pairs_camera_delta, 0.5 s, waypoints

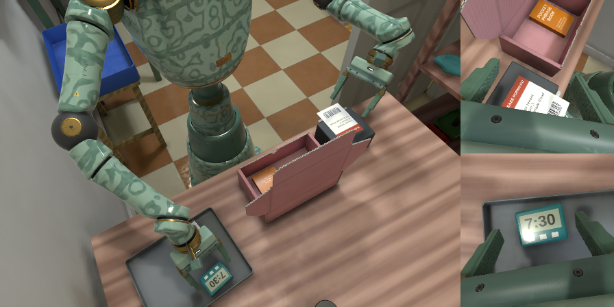R -49 311 822, 40 76 52, -75 59 -29, 94. L 344 -142 897, -44 82 36, -71 -57 42, 94. Base. Camera 930, -9 -52 -85

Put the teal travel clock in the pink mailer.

R: position x=+2 y=+5 z=+5 rotation rx=-0.2 ry=+0.0 rz=+0.1 grip=-6 | L: position x=+0 y=+0 z=+0 rotation rx=+0.0 ry=+0.0 rz=+0.0 | base forward=+0 left=+0 turn_left=+0.0
